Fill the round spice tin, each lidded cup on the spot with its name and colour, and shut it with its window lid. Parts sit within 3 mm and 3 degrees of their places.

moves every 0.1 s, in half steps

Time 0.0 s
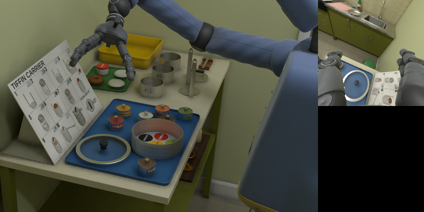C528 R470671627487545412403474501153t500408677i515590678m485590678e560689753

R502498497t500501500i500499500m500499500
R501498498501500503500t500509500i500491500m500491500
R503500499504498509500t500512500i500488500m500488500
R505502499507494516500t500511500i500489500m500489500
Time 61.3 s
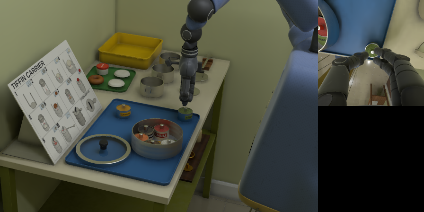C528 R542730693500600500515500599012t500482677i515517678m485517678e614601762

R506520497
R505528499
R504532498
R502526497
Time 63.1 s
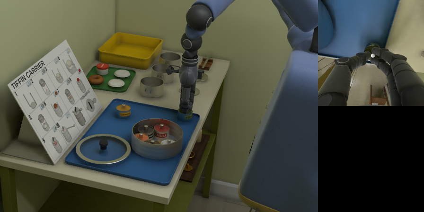C528 R543738693500600500516500599000t500488676i515511678m485509678e611606764

R501504498t500504499i500497499m500497499
R501506498
R501502498
R501494498
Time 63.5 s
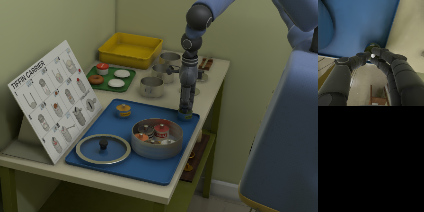C528 R543738693500600500515500599000t500489676i515511678m485509678e611607765

R501484498e509490496
R502472497e515482495
R500448496e526474495
R500428493500498500500e533468492
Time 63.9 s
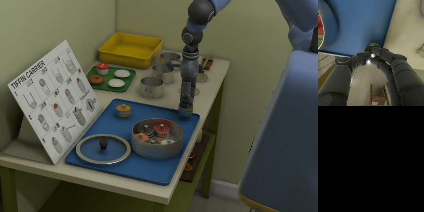C528 R543730693500600500515500599000t500489677i515511678m485509678e614602763

R497426482500490500500e524466486
R492438467500482500500e502464478
R482462443501474498500e466466471
R477482424501470498500e440474467
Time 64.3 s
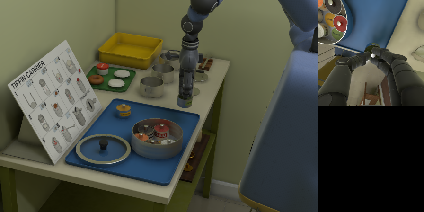C528 R541719684500600500499500600000t500489677i515511678m485509678e613593757

R478494420500466500500e435480464
R479496422500464500500e439482466
R480496423498466499500e439488466
R481496422497466501500e441490463
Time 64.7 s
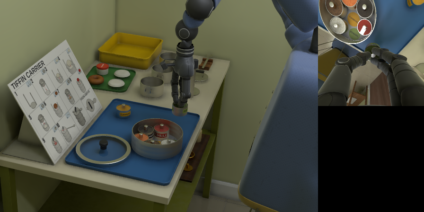C528 R536718667500600501473500596000t500489677i515511678m485509678e597588747

R479498418499466502500e437490458
R478500420500468500500e432490453
R480502428498474499500e442496461
R484502440497480501500e456502472
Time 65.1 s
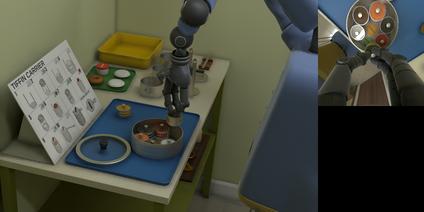C528 R531719650501600501452500588000t500489677i515511678m485509678e581585736

R491504460499488502500e471504483
R495502476499494502500e484504491
R498498487
hold
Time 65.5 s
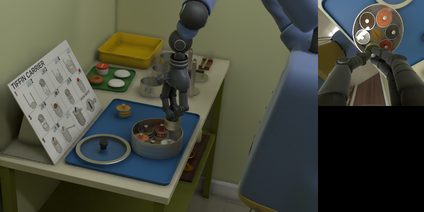C528 R530720646500600500448500585000t500489677i515511678m485509678e577584732

hold
hold
R502508497
R504520498
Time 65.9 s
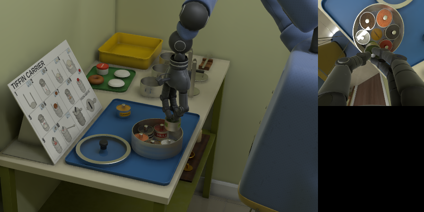C528 R530721646500600500448500585000t500489677i515511678m485509678e576585732

R507528500
R507530500
R505532499
R504532498
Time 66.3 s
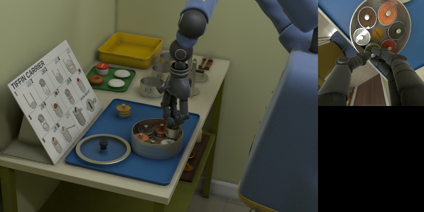C528 R532729646500600500448500586000t500489677i515511678m485509678e572590733

R501532498e481520500
R501532498
R502528497
R501522498
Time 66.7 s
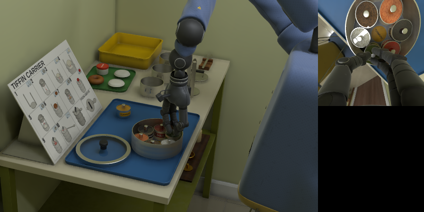C528 R532736646500600500448500586000t500489677i515511678m485509678e567594733

R501512498
R501506498
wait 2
R499504497t500502499m500499499
Rt500498500i500501500m500502500
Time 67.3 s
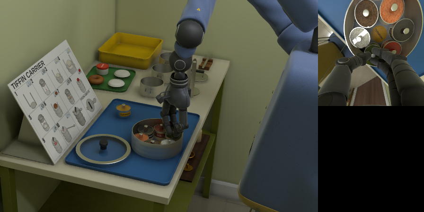C528 R532737646500600500448500586000t500490676i515511678m485509678e566596733

Rt500494500i500504500m500506500
Rt500492500i500506500m500507500
Rt500492501i500507501m500508501
Rt500492502i500507501m500508501
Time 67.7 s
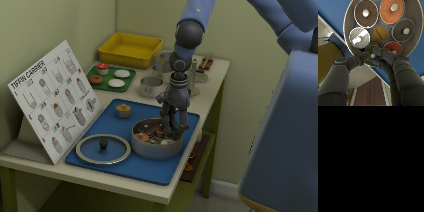C528 R531737646500600500448500586007t500485675i515514677m485514677e566596733

Rt500493502
Rt500494502i500505501m500506501
R501496498t500494502i500504501
R501484498t500499500i500501500m500501500
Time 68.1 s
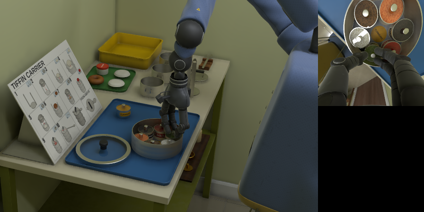C528 R531737646500600500448500586017t500479677i515519678m485519678e566596733

R498466499t500503500i500498500m500497500
R492450505t500505499
R479454520501504498500t500501500m500498500e536476510
R458476540501510498500t500502500i500498500m500499500e528494516
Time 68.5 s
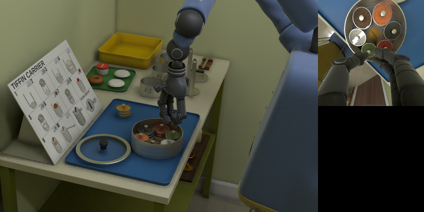C528 R528728650500600500450500587011t500483676i515516678m485517678e573591734

R440494555500514500500t500499500i500500501e520512526
R431500566500518500500e514520527
R429500569502520501500i500501500e509520524
R430500568502522501500e505520519
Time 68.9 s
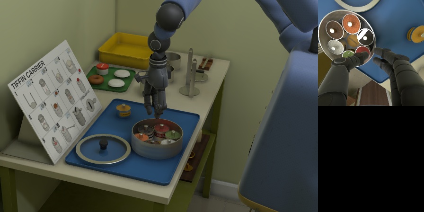C528 R512728665501600499463501593012t500482676i515517678m485516678e576594739

R430502568502524501500e500520516
R427502568502524501500e497518512
R429502569502522501500
R431500566503520502500
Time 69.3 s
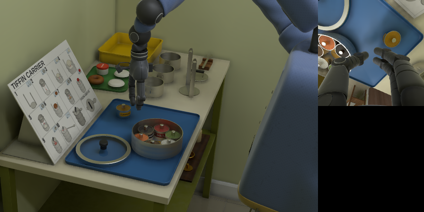C528 R496729681501600499480501598012t500482676i515517678m485516678e575598742

R437500560503518502500
R447500550501514503500
R461498535501508503500
R476498521
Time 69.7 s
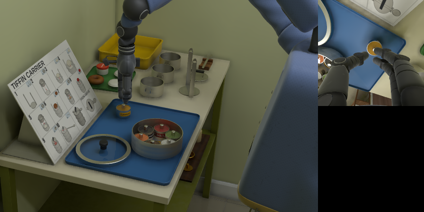C528 R485729692500600499489501599012t500482676i515517678m485516678e573601743

R488498509503502502500
hold
hold
hold
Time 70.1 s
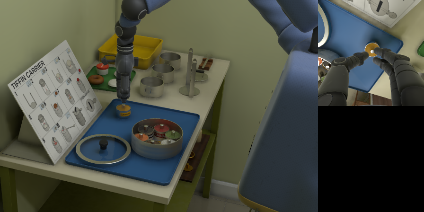C528 R484729693500600500489500599012t500482676i515517678m485516678e573601742

R501508498e494504499
R501520498
R500530496
R500534496
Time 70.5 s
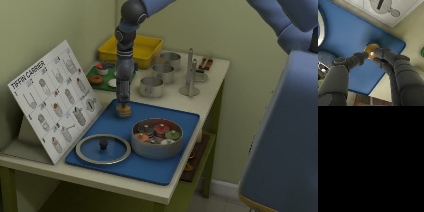C528 R484735692500600500489500599012t500482676i515517678m485516678e571603742

R502526497
R502512497500500500500
R501504498
R501500498
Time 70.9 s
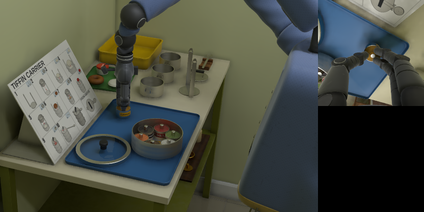C528 R484738692500600500489500599012t500482676i515517678m485516678e570605743

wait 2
Rt500504500i500496500m500496500
R504500498
Ri500496500m500496500
Rt500504500i500496500m500496500
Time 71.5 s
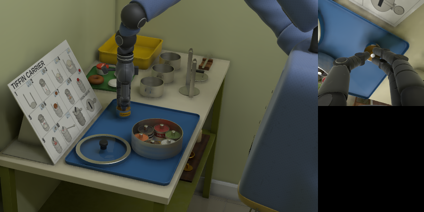C528 R484738692500600500489500599005t500486676i515513678m485513678e570606743

R501504498i500496500m500496500
R501508498t500504500i500495500m500496500
R502502497t500499500i500495500m500496500
R502496497i500495500
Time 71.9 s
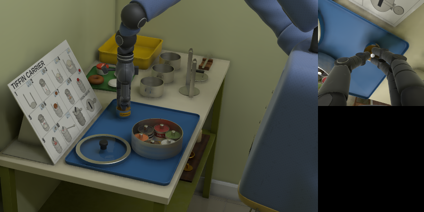C528 R484738693500600500490500599000t500487676i515510678m485509678e570606743

R501486498t500502499i500498499m500499499
R502470497
R502444497t500505499i500499499m500499499
R502426492500498500500e519460488
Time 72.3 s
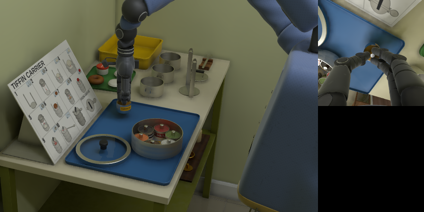C528 R485729693500600500489500599000t500488676i515510678m485509678e572602743

R509426480500496500500
R520438466501494498500
R535462444501492498500
R547482424500490500500
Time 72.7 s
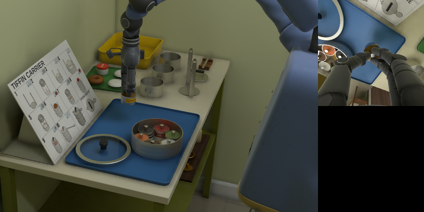C528 R491719683500600500484499599000t500488676i515511678m485509678e576594740

R556496412500488500500e497490489
R557498408498486499500e491488483
R557496408499484497500e488488481
R557496408498484499500e486490480
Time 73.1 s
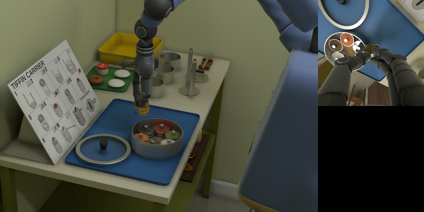C528 R504718664500600501473499596000t500488676i515511678m485509678e575590735

R556498410498486499500
R554500416498488499500
R544502429498492499500
R535504444498494499500
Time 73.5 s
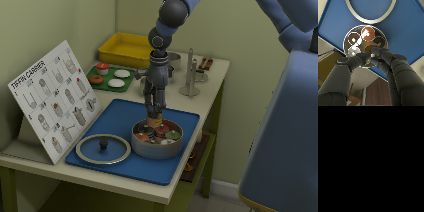C528 R514719647499600500465499594000t500488676i515511678m485509678e570588730

R525504461e487500487
R514502476
R505498487
hold
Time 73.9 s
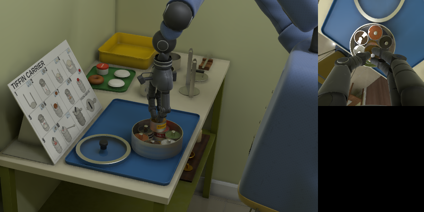C528 R517720643500600500464500593000t500488676i515511678m485509678e568587727

R501498498
hold
R501500498
R501508498
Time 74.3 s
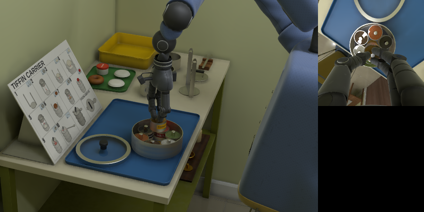C528 R517720643500600500464500593000t500488676i515511678m485509678e568587728

R501518498
R499526497
R501530498
R501532498
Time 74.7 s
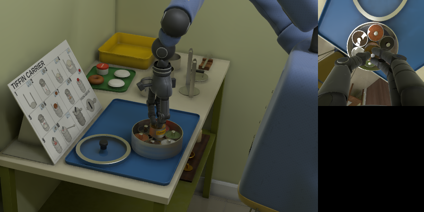C528 R517727643500600500464500593000t500488676i515511678m485509678e565591728

R501532498
R501532498
R502532497e483518497
R502526497502498501500e486514496
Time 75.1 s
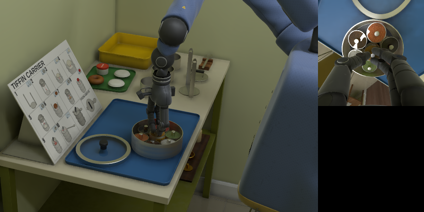C528 R517735643500600500464500593000t500488676i515511678m485509678e561596728

R499520497e490516501
R501514498500500500500
R501506498
R501504498
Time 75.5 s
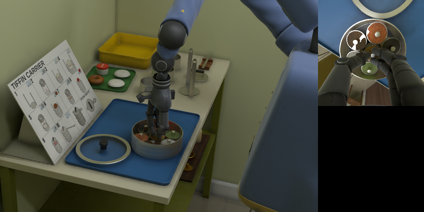C528 R517737643500600500464500593000t500488676i515510678m485509678e559598728

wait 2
Rt500501499i500499499m500499500
Rt500498500i500502500m500503500
Rt500495500i500505500m500507500
Rt500494501i500506501m500508501
Rt500493501i500507501m500508501
Rt500493502i500507501m500506501
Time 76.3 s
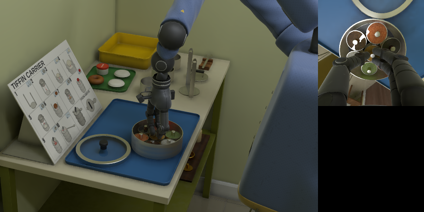C528 R517737643500600500464500593006t500485676i515513677m485514677e559598728

R502496497t500494502i500506501m500505501
R502482497t500494502i500505501m500504501
R494466494t500497501i500501500m500501500
R480452491t500501500i500499500m500499500
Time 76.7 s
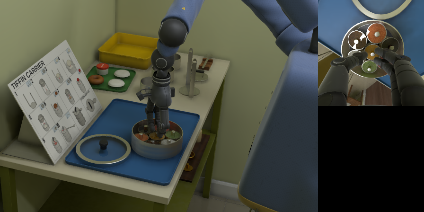C528 R517734643500600500464500593017t500479677i515519678m485519678e561596728

R456458484t500503499i500498500m500498500
R429480474i500498500e469494463
R409498469
R402502465
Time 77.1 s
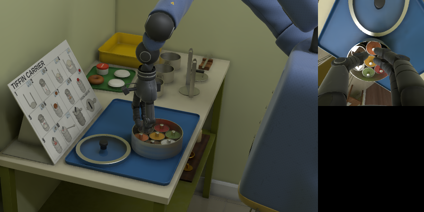C528 R502728638500600500464500593013t500482677i515517678m485517678e555594720

R402500465
R404498466
R412500469
R424502471e463512453
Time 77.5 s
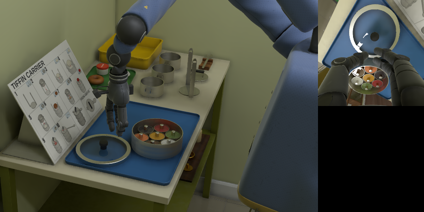C528 R481729631501600500464500593013t500482677i515517678m485517678e544597708

R442500480
R466498487
R483498493
hold
